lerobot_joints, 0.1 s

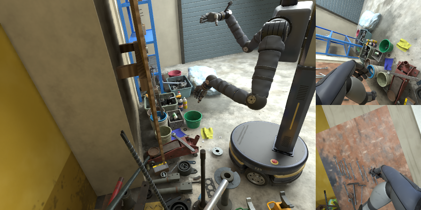R joints 40 17 4 107 -95 76 -152, 532 -108 1138, -12 93 -34, 87 27 42, 96, tips 15 -12 123, 21 106 124, 4 106 125, -13 107 122, -28 104 102. L joints -3 34 -18 111 31 -54 -44, 464 234 669, 36 29 -89, -49 87 8, 40, tips 15 -19 125, 21 -74 125, 4 -75 125, -12 -75 122, -27 -78 110. Torso joints 627. Camera -39 1272 1370, 56 -64 -53, -80 -58 -14
{"right_j1.pos": 39.8, "right_j2.pos": 17.2, "right_j3.pos": 3.5, "right_j4.pos": 106.7, "right_j5.pos": -94.6, "right_j6.pos": 76.0, "right_j7.pos": -152.5, "right_grip.pos": 100, "right_thumb_x.pos": 14.9, "right_thumb_y.pos": -12.0, "right_thumb_z.pos": 123.1, "right_index_x.pos": 21.1, "right_index_y.pos": 105.6, "right_index_z.pos": 124.2, "right_middle_x.pos": 3.9, "right_middle_y.pos": 106.3, "right_middle_z.pos": 125.3, "right_ring_x.pos": -12.6, "right_ring_y.pos": 106.7, "right_ring_z.pos": 121.6, "right_little_x.pos": -28.1, "right_little_y.pos": 104.3, "right_little_z.pos": 102.2, "left_j1.pos": -3.4, "left_j2.pos": 33.9, "left_j3.pos": -18.4, "left_j4.pos": 111.1, "left_j5.pos": 30.8, "left_j6.pos": -54.1, "left_j7.pos": -43.9, "left_grip.pos": 42, "left_thumb_x.pos": 14.9, "left_thumb_y.pos": -19.3, "left_thumb_z.pos": 124.7, "left_index_x.pos": 20.7, "left_index_y.pos": -73.7, "left_index_z.pos": 125.3, "left_middle_x.pos": 4.2, "left_middle_y.pos": -75.2, "left_middle_z.pos": 125.2, "left_ring_x.pos": -12.0, "left_ring_y.pos": -75.3, "left_ring_z.pos": 121.9, "left_little_x.pos": -27.4, "left_little_y.pos": -78.0, "left_little_z.pos": 109.6, "t1.pos": 627.0}

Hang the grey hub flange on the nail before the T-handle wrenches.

{"right_j1.pos": 39.7, "right_j2.pos": 17.2, "right_j3.pos": 3.5, "right_j4.pos": 106.8, "right_j5.pos": -94.6, "right_j6.pos": 75.9, "right_j7.pos": -152.6, "right_grip.pos": 100, "right_thumb_x.pos": 14.9, "right_thumb_y.pos": -12.0, "right_thumb_z.pos": 123.1, "right_index_x.pos": 21.1, "right_index_y.pos": 105.6, "right_index_z.pos": 124.3, "right_middle_x.pos": 3.9, "right_middle_y.pos": 106.3, "right_middle_z.pos": 125.3, "right_ring_x.pos": -12.6, "right_ring_y.pos": 106.7, "right_ring_z.pos": 121.6, "right_little_x.pos": -28.2, "right_little_y.pos": 104.3, "right_little_z.pos": 102.2, "left_j1.pos": -1.1, "left_j2.pos": 30.9, "left_j3.pos": -22.6, "left_j4.pos": 106.3, "left_j5.pos": 35.8, "left_j6.pos": -55.4, "left_j7.pos": -45.9, "left_grip.pos": 42, "left_thumb_x.pos": 15.0, "left_thumb_y.pos": -19.1, "left_thumb_z.pos": 124.9, "left_index_x.pos": 20.7, "left_index_y.pos": -74.1, "left_index_z.pos": 125.2, "left_middle_x.pos": 4.2, "left_middle_y.pos": -74.4, "left_middle_z.pos": 125.4, "left_ring_x.pos": -12.0, "left_ring_y.pos": -75.1, "left_ring_z.pos": 121.9, "left_little_x.pos": -27.4, "left_little_y.pos": -77.8, "left_little_z.pos": 109.6, "t1.pos": 627.6}
